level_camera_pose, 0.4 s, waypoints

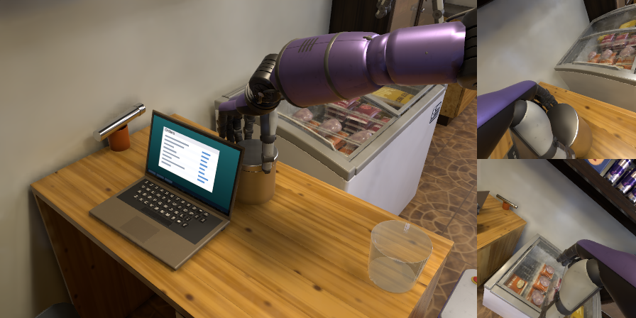R 568 435 1458, 0 100 0, -76 0 66, 168, tips 26 -19 216, 37 182 218, 7 183 219, -22 184 213, -49 181 180. L 46 709 1070, 0 100 1, 36 1 -93, 139, tips 26 -1 218, 36 -166 219, 6 -167 219, -22 -161 213, -48 -163 188. Camera 1765, 0 57 82, 100 0 0
R642609614500600500424500566168t500500500i500500500m500500500r500500500l500500500 L512677518500600501536501407139t500500500i500500500m500500500r500500500l500500500

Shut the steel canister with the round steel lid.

R642608614500600500424500565168 L512681517500600501536501407124t502463500i499521501m501512500l500499500
